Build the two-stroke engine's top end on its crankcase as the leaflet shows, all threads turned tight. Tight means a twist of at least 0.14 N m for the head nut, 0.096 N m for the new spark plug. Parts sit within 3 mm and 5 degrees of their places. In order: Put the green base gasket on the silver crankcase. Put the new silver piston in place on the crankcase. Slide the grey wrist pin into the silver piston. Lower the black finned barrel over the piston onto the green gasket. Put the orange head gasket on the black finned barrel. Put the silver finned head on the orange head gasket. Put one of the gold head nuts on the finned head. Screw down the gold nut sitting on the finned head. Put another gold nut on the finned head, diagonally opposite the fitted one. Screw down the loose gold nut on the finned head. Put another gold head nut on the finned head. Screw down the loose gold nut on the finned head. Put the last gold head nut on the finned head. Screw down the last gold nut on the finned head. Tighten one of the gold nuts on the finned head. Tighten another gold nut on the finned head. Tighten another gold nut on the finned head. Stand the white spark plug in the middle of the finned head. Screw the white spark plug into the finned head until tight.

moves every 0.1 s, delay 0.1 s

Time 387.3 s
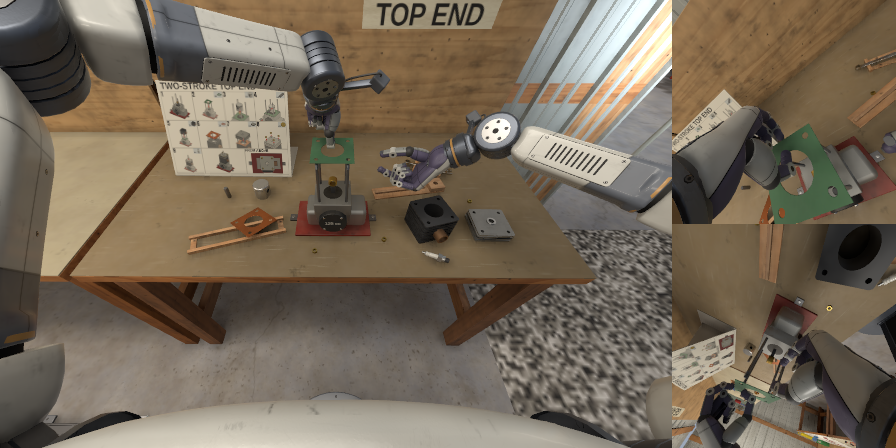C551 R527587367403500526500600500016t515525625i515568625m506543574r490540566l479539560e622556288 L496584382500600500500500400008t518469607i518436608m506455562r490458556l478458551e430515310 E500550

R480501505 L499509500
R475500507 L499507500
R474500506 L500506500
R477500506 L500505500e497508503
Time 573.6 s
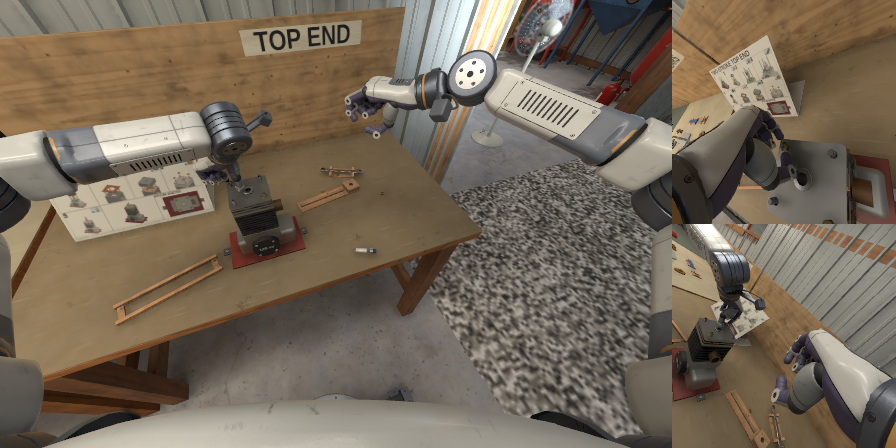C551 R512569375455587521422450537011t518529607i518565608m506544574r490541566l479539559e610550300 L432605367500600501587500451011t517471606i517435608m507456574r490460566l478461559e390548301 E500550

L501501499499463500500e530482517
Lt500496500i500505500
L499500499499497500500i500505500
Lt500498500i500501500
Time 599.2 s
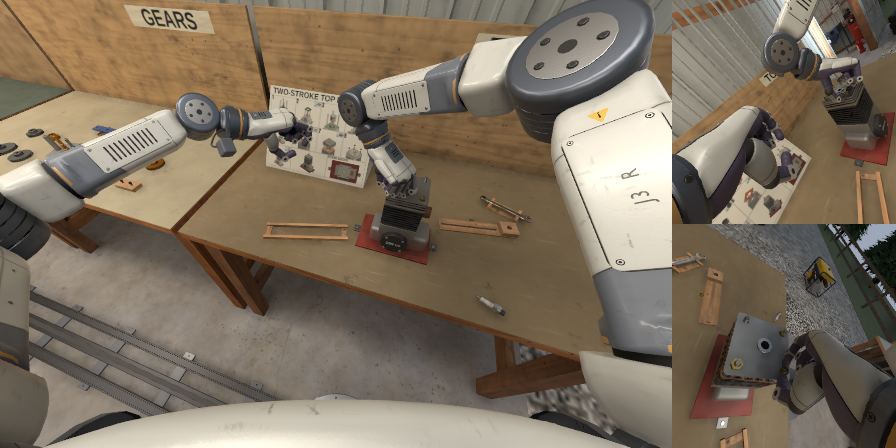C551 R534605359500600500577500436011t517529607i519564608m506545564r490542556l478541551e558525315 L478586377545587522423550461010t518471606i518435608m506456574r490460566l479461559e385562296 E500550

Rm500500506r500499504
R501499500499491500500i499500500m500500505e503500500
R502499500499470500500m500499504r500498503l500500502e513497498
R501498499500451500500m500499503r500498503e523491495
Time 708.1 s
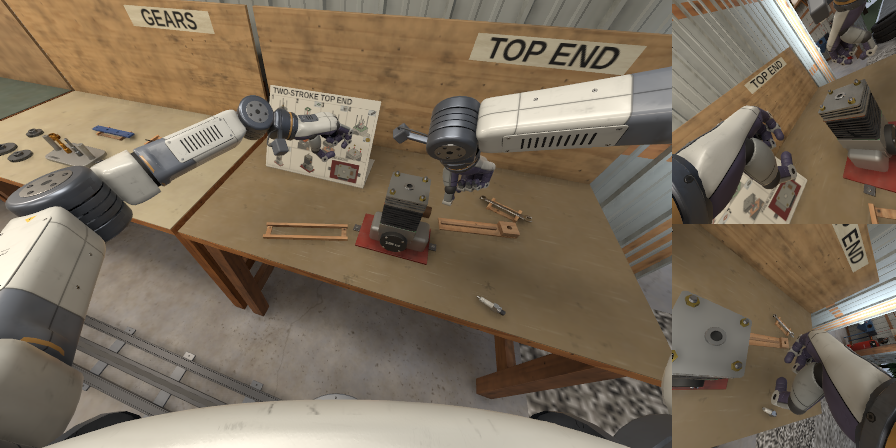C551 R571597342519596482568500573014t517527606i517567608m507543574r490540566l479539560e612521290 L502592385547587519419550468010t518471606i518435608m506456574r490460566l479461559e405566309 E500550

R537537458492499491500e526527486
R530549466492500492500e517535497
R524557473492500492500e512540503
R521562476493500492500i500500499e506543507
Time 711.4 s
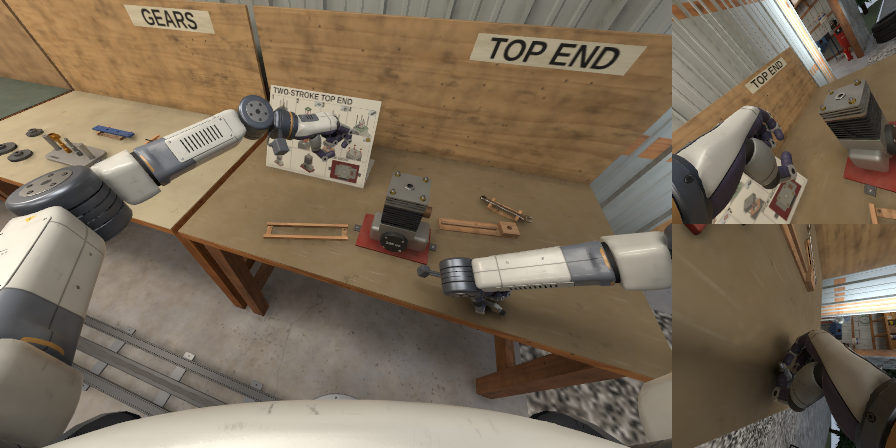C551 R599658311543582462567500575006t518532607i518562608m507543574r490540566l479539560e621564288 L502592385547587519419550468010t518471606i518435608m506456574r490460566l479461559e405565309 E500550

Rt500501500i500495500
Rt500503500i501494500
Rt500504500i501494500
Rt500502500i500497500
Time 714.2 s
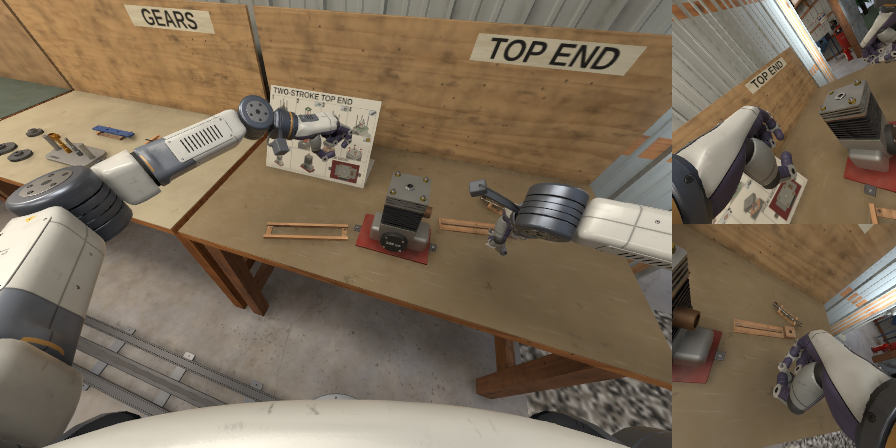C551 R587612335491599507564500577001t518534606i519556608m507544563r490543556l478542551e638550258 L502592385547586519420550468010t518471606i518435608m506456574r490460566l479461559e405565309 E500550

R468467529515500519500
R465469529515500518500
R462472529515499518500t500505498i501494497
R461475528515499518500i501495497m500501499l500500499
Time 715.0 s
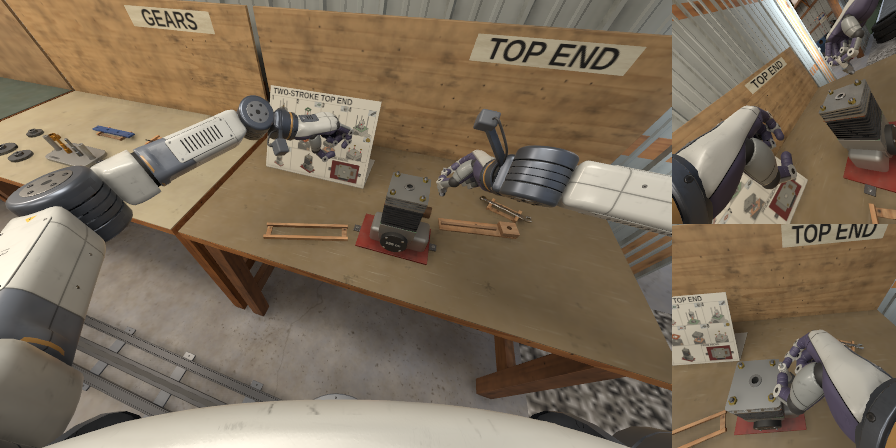C551 R557589359447574542562500578001t518534606i519556608m507545562r490543556l478542550e634548269 L502592385546587519419550468010t518471606i518435608m506456574r490460566l479461559e405565309 E500550

R470489520510500513500
R480498513507499509500t500507497i501493496
R491508506t500504498i500495497
R498510501502500501500t500503499i500496498m500499501l501500501
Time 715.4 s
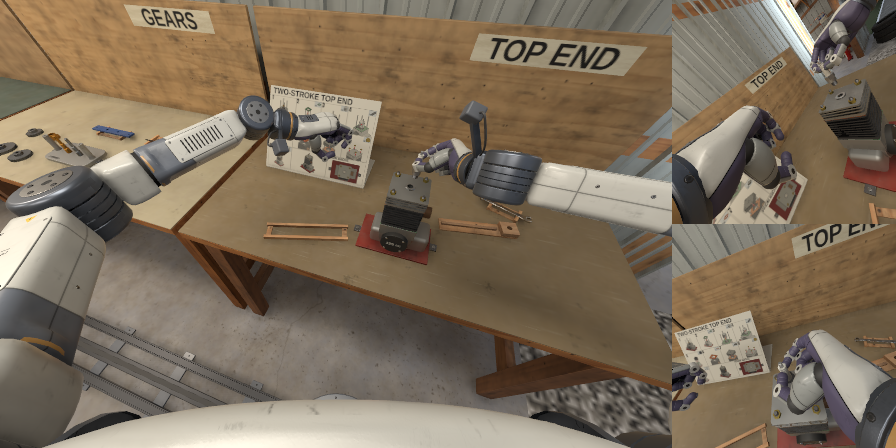C551 R545585366436559550562501579001t518534606i519556608m507545562r490543556l478542550e630550277 L502592385547587519419550468010t518471606i518435608m506456574r490460566l479461559e405565309 E500550

Rm500499502r500500501l501499501
Rl501499502
R500500500m500500502
hold
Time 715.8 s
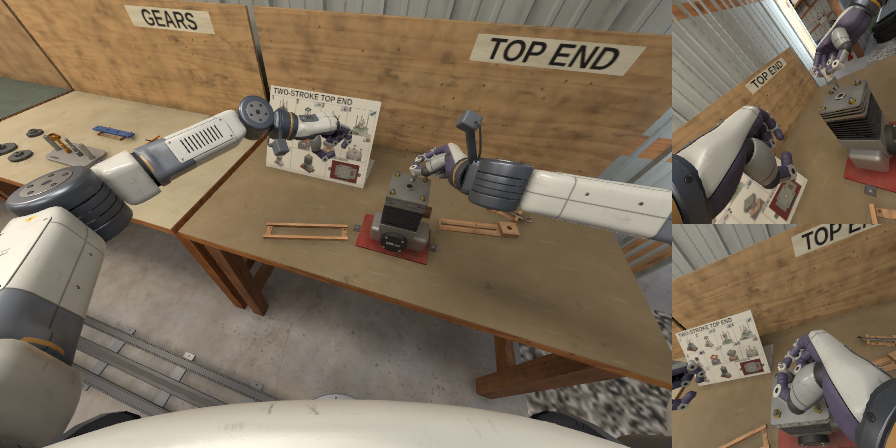C551 R545588366436558551562500579001t518534606i519556608m507544564r490543557l479541552e629552278 L502592385547587519419550468010t518471606i518435608m506456574r490460566l479461559e405566309 E500550

hold
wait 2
R500502500
R500505500501500500500
R500507500503500500500
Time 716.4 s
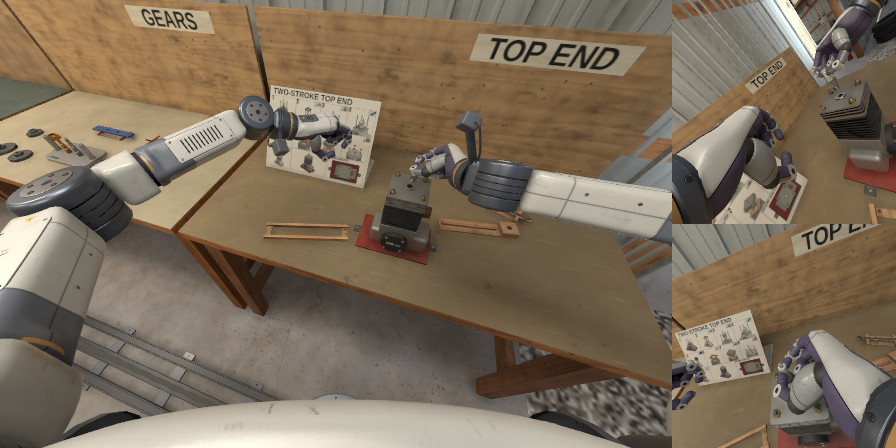C551 R545588366436558551562500578001t518534606i519556608m507545565r490543557l479541552e629552278 L502592385547587519419550468010t518471606i518435608m506456574r490460566l479461559e405566309 E500550

R500508500503500500500
R500508500502500500500
R499506500502500500500
hold
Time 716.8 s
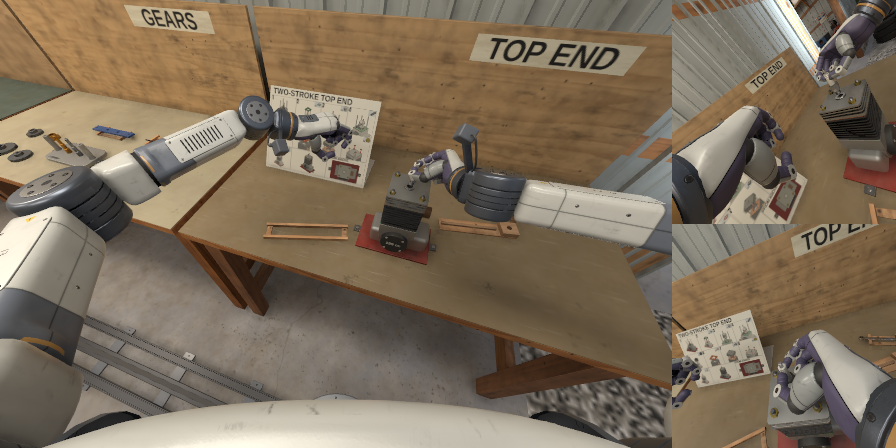C551 R545592366436556553562496578001t518534606i519556608m507545565r490543557l479541552e629555278 L502592385547587519419550468010t518471606i518435608m506456574r490460566l479461559e405566309 E500550

R500501500
hold
hold
R500500500
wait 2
R500501500
R499502500
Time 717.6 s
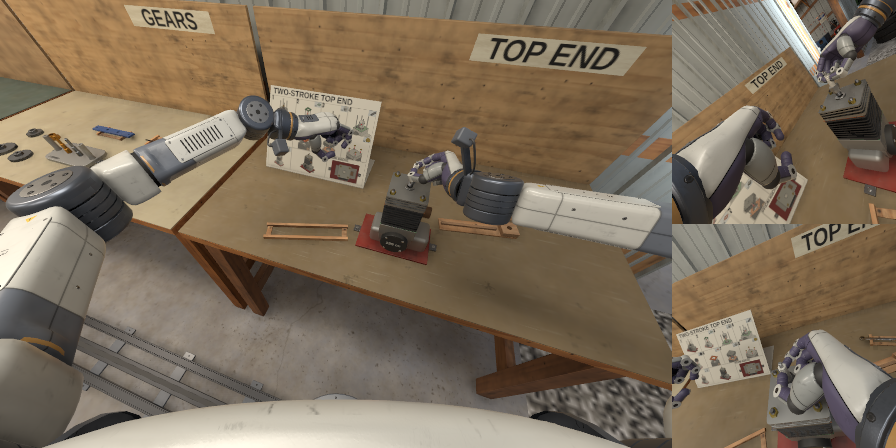C551 R545592366436556553562496578001t518534606i519556608m507545565r490543557l479541552e629555278 L502592385547587519419550468010t518471606i518435608m506456574r490460566l479461559e405566309 E500550

R499503500
R500503500
R501503500
R501503500
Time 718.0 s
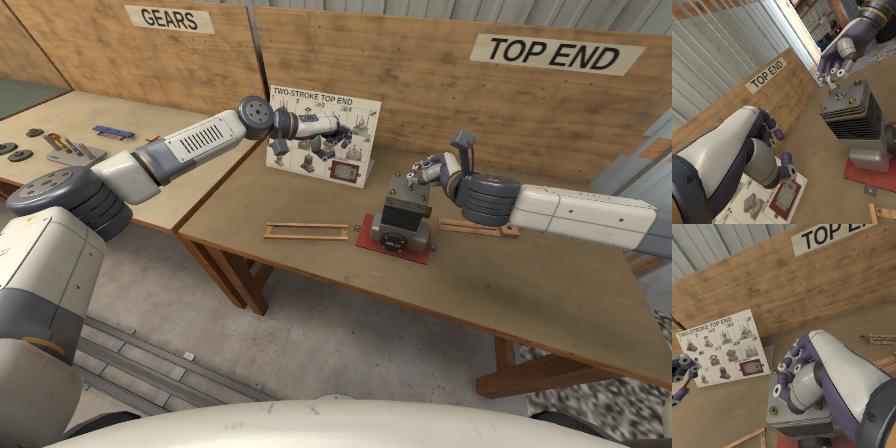C551 R545593366436556553562496578001t518534606i519556608m507545565r490543557l479541552e629556278 L502592385547587519419550468010t518471606i518435608m506456574r490460566l479461559e405566309 E500550

hold
hold
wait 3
R500501500
R500502500
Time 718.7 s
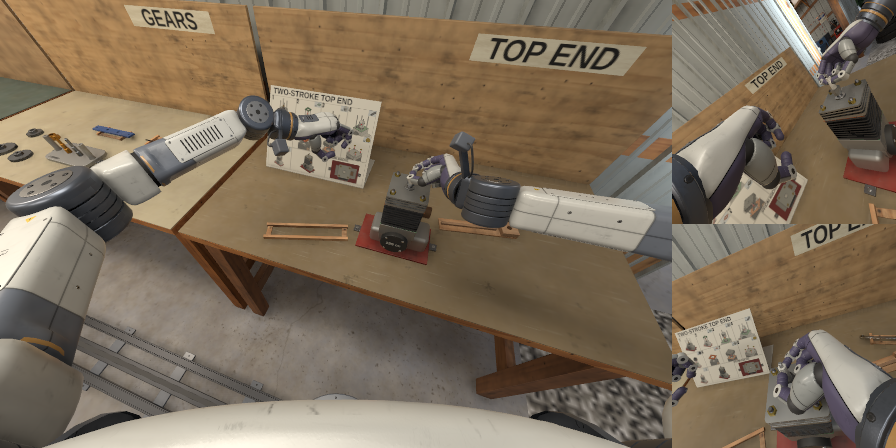C551 R545594366436556553562496578001t518534606i519556608m507545565r490543557l479541552e629556278 L502592385547587519419550468010t518471606i518435608m506456574r490460566l479461559e405566309 E500550

R499503500
R499503500t500502499i501497498r500500501
R500502500t500501500i500499500r500499500
Rt500499500i500501500r500500499
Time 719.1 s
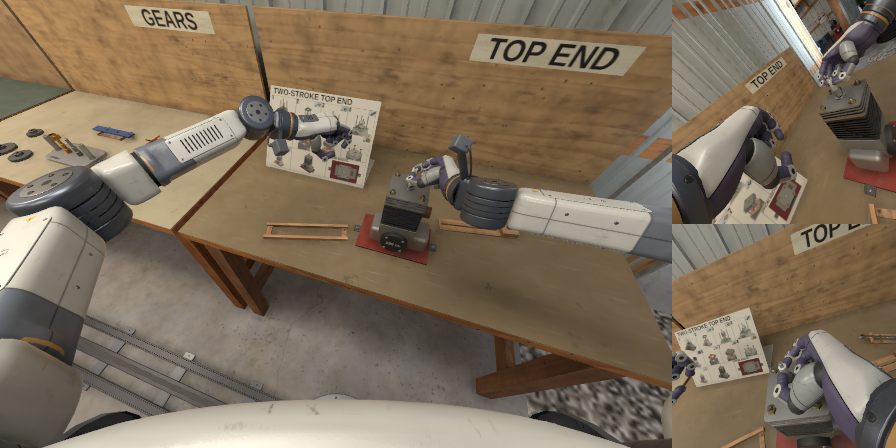C551 R545595366436555553562496578002t518534607i519556609m507545565r490542558l479541552e629557278 L502592385546587519419550468010t518471606i518435608m506456574r490460566l479461559e405566310 E500550

Rt500496500i499503500r500500499
Rt500495500i499505500
Rt499490501i498513499m500499504r500499504l500499502
Rt500495500i499509499m500500506l501498503
Rt500498500m500500506l500498506
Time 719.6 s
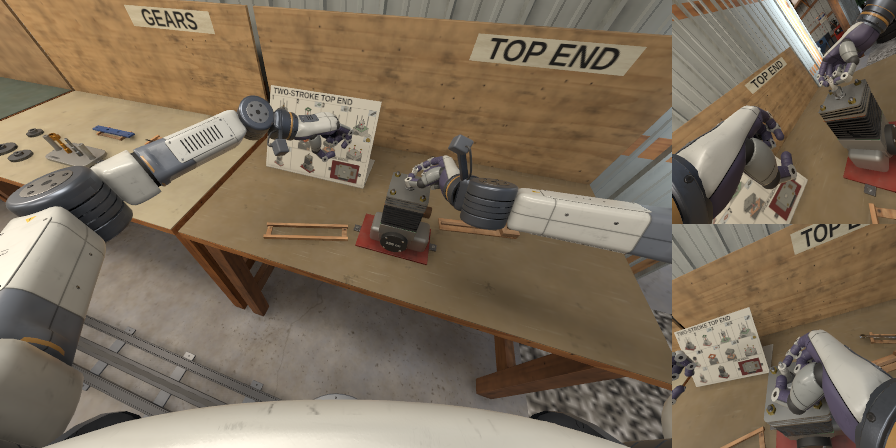C551 R545595366436556553562496578014t517526607i517565608m507544567r490542559l478540554e629557278 L502592385547587519419550468010t518471606i518435608m506456574r490460566l479461559e405566309 E500550

R501499499m499500505r500500502
R504495497r500500502l500500503e504493495
R508490494m500499502r500500502
R511484490r500500502l501500501
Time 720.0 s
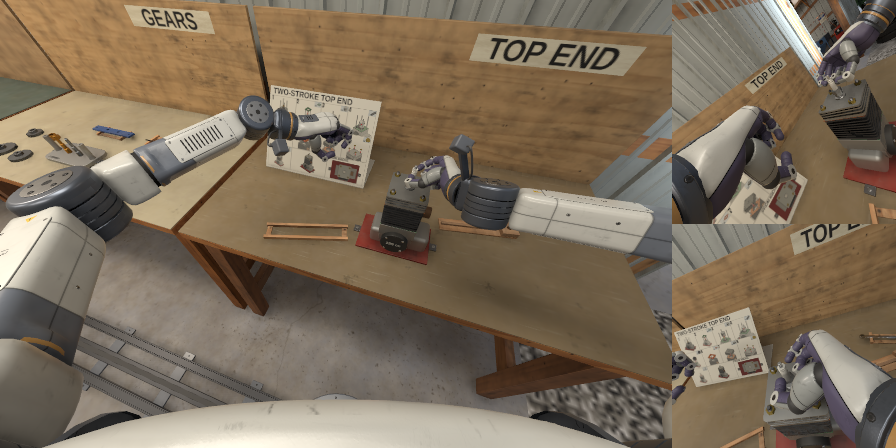C551 R545594366436556553562496578015t518526607i517568607m506544573r490541562l478539558e629556277 L502592385547587519419550468010t518471606i518435608m506456574r490460566l479461559e405565309 E500550

R512479489m500500501r500500502
R509470492
R505463496r500499501
R502466499r500499501
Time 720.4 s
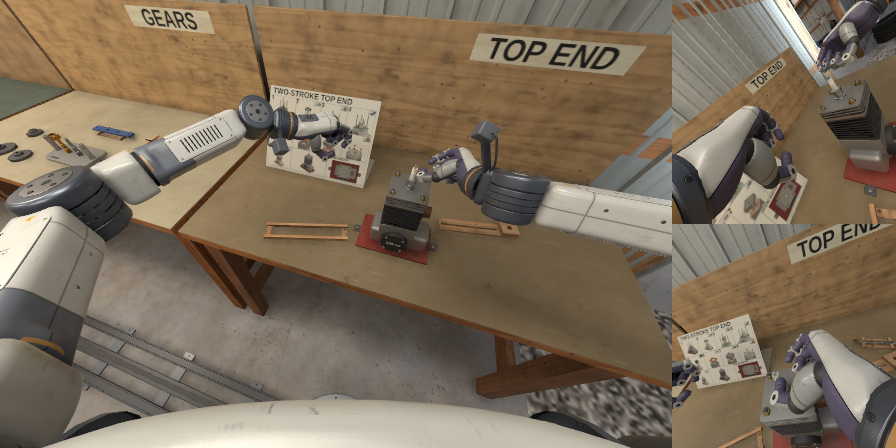C551 R550586362436556553562496578015t518526607i517568607m506543574r490541564l479539559e633552271 L502592385547586519419550468010t518471606i518435608m506456574r490460566l479461559e405565310 E500550

R500476500
R500488500r500500501
Rr500500501
hold
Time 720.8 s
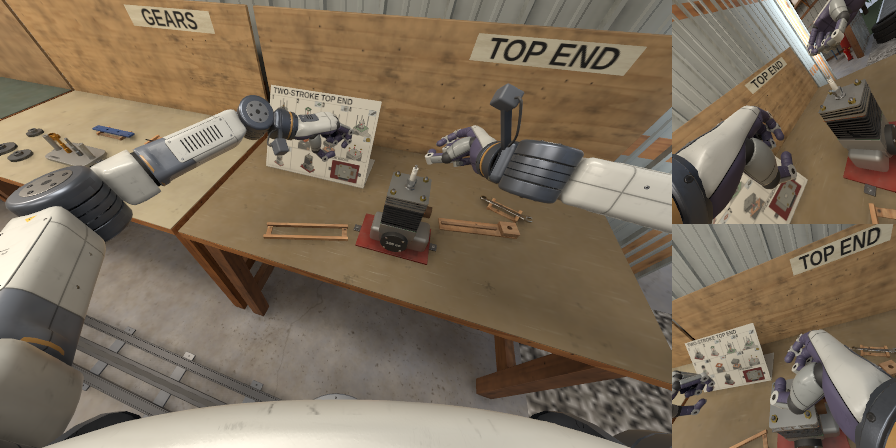C551 R550575362436556553562496578015t518526607i517568607m506543574r490540565l479539559e633549270 L502592385547586519420550468010t518471606i518435608m506456574r490460566l479461559e405565309 E500550

hold
R500500500
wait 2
Rt500500501i500501503
Rt500494508i498508511
Rt500481516i497522517
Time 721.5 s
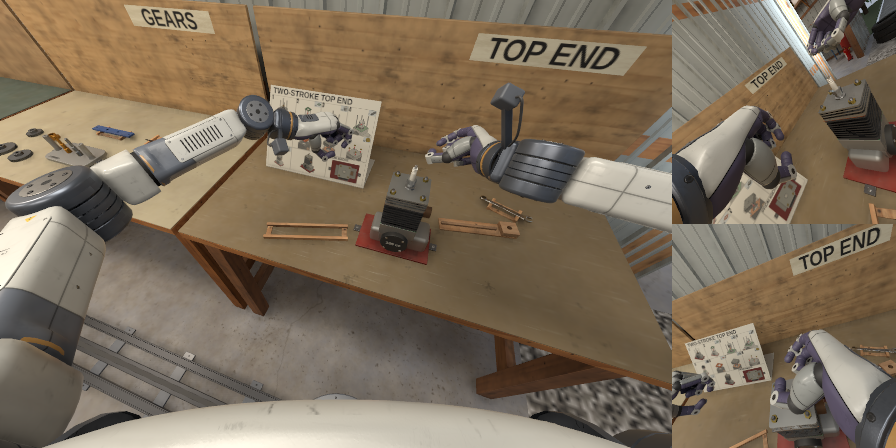C551 R550575362436556553562496578016t518526607i517569610m506544574r490540566l479539559e633549269 L502592385547587519419550468010t518471606i518435608m506456574r490460566l479461559e405565309 E500550

Rt500470516i499530513
Rt498470508i500524505
Rt498480500i501512500
Rt498491498i500507499
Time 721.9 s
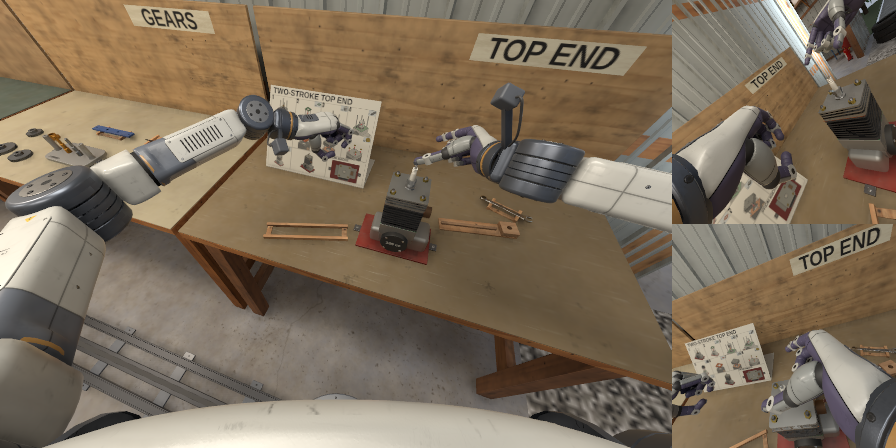C551 R550575362436556553562496578064t517493625i515601625m506544574r490540566l479539559e633549269 L502592385547587519419550468010t518471606i518435608m506456574r490460566l479461559e405565309 E500550

hold
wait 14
R500500501500498500500t500510501i500494501 L494499498
R500500501499495498500t500516501i500488501 L487497495500499500500
R500501502498489496500t500515501i500488501e502494494 L474493491500497500500
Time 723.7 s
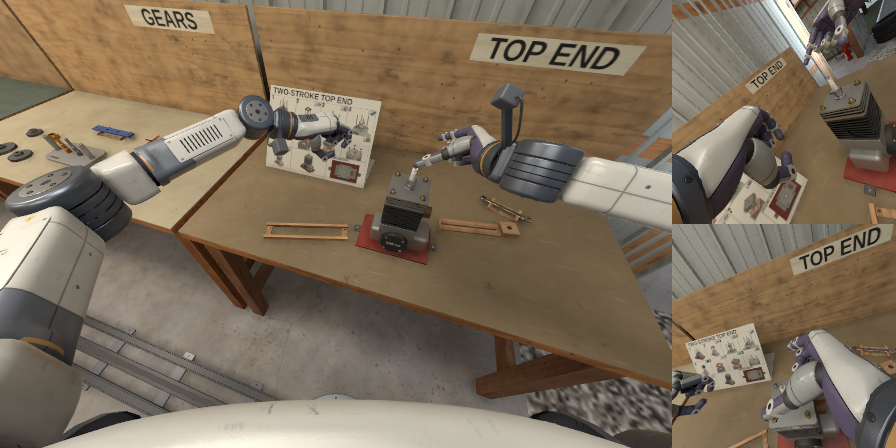C551 R550575362435556552560496580063t515493624i515600626m506544574r490540566l479539559e633549269 L500592384546587519420550468010t518471606i518435608m506456574r490460566l479461559e403565308 E500550

R499501502497484494500t500512500i500492499 L463490487500496500500
R499501503497479492500t500513500i500491499 L456488486500495500500
R499502504496476490500t500513500i500490500 L458489486500496500500
R499502505496474489500t500512500i500488500 L469492490499497500500e476493481
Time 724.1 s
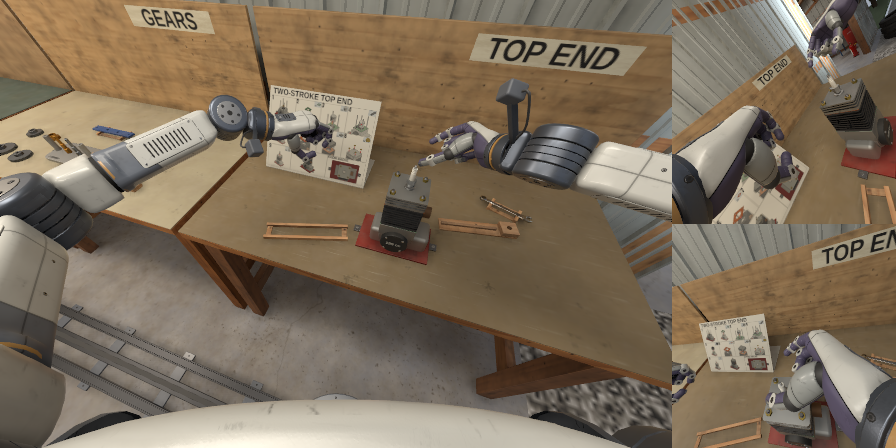C551 R550576362431564533539495592039t515511624i515586625m506544574r490540566l479539559e634546267 L485588379545586522422550463010t518471606i518435608m506456574r490460566l479461559e389563299 E500550

R499502505496474489500t500510500i500488500 L481496494499498500500e486494489
R499502505497474489500t500499500i500499500 L492498497
R498502505498473489500t500504499i500494499m500500499r500500499l500500499
R496502504500473489500t500498500i500498500m501500500r499500500l500501500 L500499500
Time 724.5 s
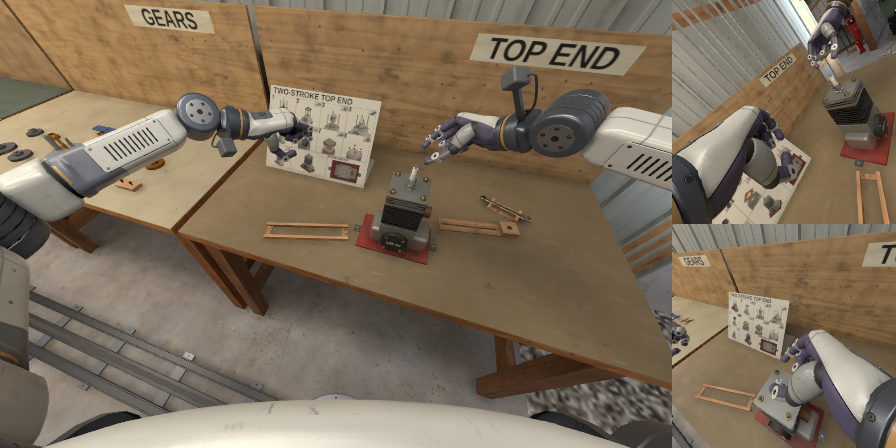C551 R549577363435576504503497600026t515519625i515576626m506544574r490540566l479539559e631542272 L478586377545587522423550461010t518471606i518435608m506456574r490460566l479461559e385561296 E500550

R495503503501473489500t500505499i500492499m500500499r500500499l500500499e488499522
R495504503502473490500t500502500i500497500m500500501r500500501l500500501e486500524
R495503503503473490500t500504500i500496500m499500500r501500500l501500500e485501524
R496504502505474490500t500501501i500500501m500500501r500500501l500500501e486501521
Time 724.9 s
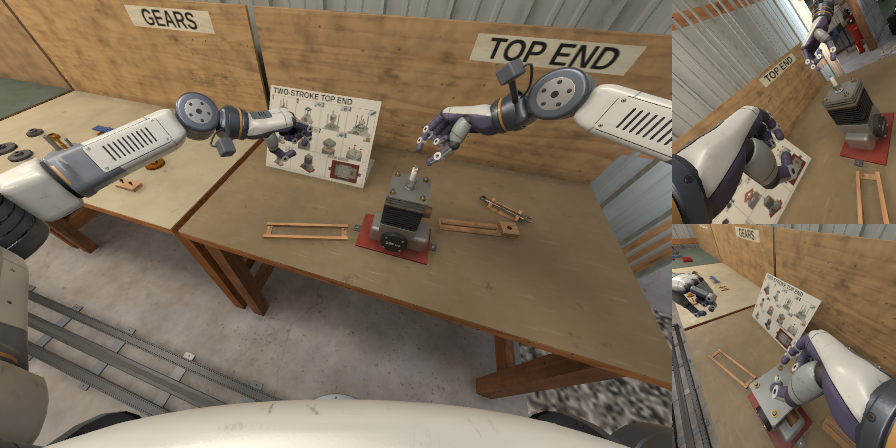C551 R548579364449585483465498594020t515523624i515570625m506543574r490540566l479539559e626542282 L478586377545587522423550461010t518471606i518435608m506456574r490460566l479461559e385561296 E500550

R496503502506475490500t500503500i500496500m500500499r500500499l500500499
R496503502506474491500t500499500i500501500m500500501r499500500l500500501 L500500500
R496503502507473492500l501500500
R496503501508474493500m500500501
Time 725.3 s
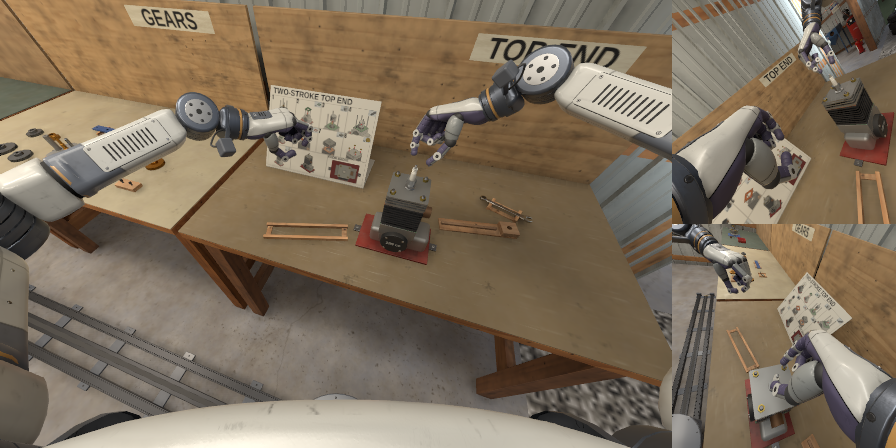C551 R547580364467591476437498577017t516524624i515569625m506543574r490540566l479539559e621543288 L478586377545587522422550461010t518471606i518435608m506456574r490460566l479461559e385561296 E500550

R496503501509474493500
R497503500509475493500
R497503500508477493500e486496513
R498506500507481495500
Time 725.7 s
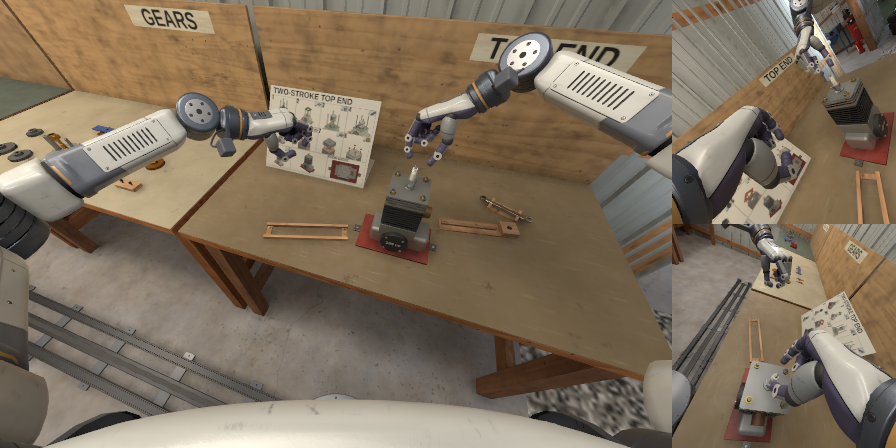C551 R547582365487597479411498545020t515523624i515571625m506543575r490540566l479539560e614544296 L478586377545587522423550461010t518471606i518435608m506456574r490460566l479461559e385561296 E500550

R498510501505486496500
R500516500
R500520500501497499500
R500520500
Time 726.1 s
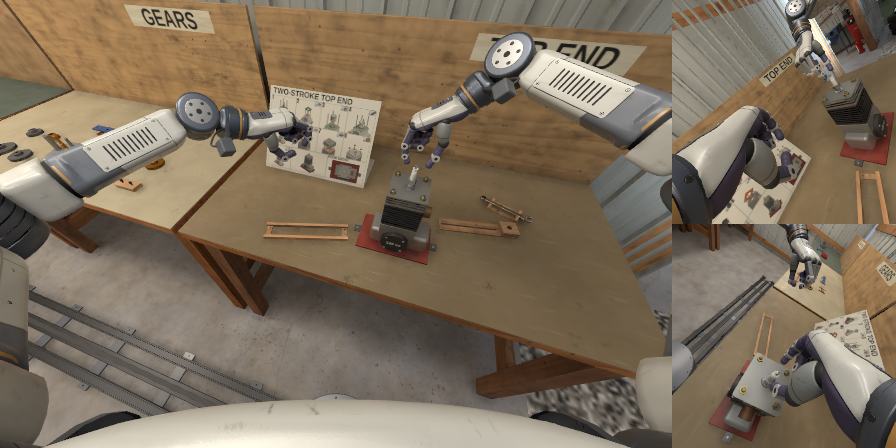C551 R546587365495598483405500530020t515523624i515571625m506543575r490540566l479539560e612546298 L478586377545587522423550461010t518471606i518435608m506456574r490460566l479461559e385561296 E500550

R500516500
R499510500
hold
R500500500
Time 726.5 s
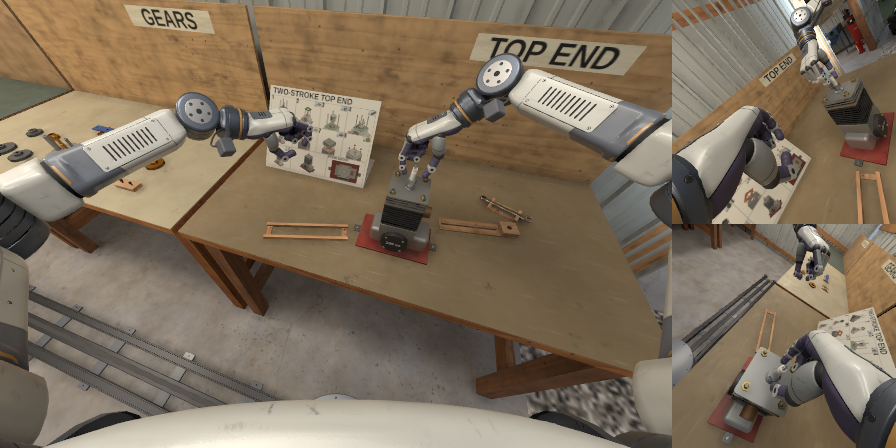C551 R546592365495598483404500529020t515523624i515571625m506543575r490540566l479539560e612548298 L478586377545587522423550461010t518471606i518435608m506456574r490460566l479461559e385561296 E500550

hold
hold
hold
R500502500500505500500
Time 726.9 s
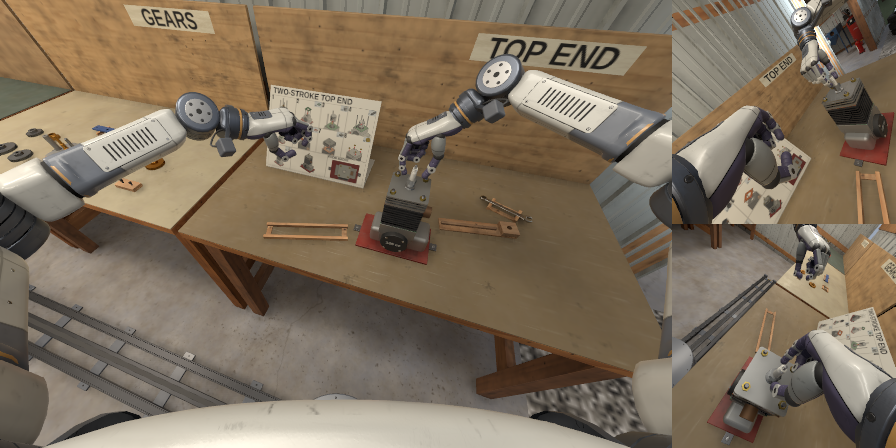C551 R546592365495599484404500529020t515523624i515571625m506543575r490540566l479539560e612548298 L478586377545587522423550461010t518471606i518435608m506456574r490460566l479461559e385561296 E500550

R500504500500511500500
R501508499500519500500
R502510499500525500500e515494485
R501508499500522500500
